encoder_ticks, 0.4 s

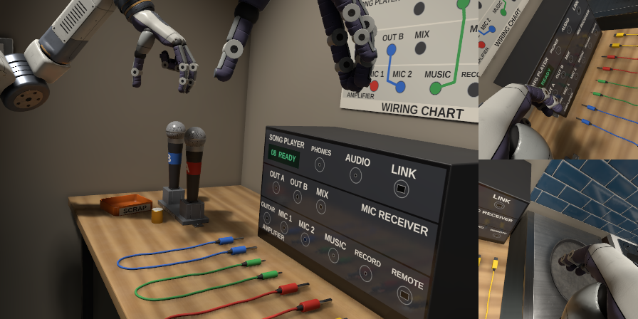R joints 90 14 -69 82 -127 93 -120, 643 -2 350, 0 0 -100, 100 0 0, 96, tips 15 -12 123, 21 106 124, 4 106 125, -13 107 122, -28 104 102. L joints 25 65 12 113 73 -99 8, 463 435 331, -4 2 -100, -98 18 4, 80, tips 15 2 124, 24 -92 126, 6 -96 125, -10 -40 66, -21 -39 60. Torso joints 749. Camera 583 -385 334, 5 98 -17, 100 -4 6
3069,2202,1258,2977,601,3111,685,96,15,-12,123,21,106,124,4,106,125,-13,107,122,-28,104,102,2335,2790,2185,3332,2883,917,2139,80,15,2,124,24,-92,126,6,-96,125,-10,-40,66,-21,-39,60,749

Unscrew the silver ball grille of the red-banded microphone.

3068,2203,1258,2979,601,3111,686,96,15,-12,123,21,106,124,4,106,125,-13,107,122,-28,104,102,2577,2834,1887,3047,3090,859,1518,65,15,-8,124,24,-87,126,6,-89,125,-10,-40,66,-21,-39,59,750
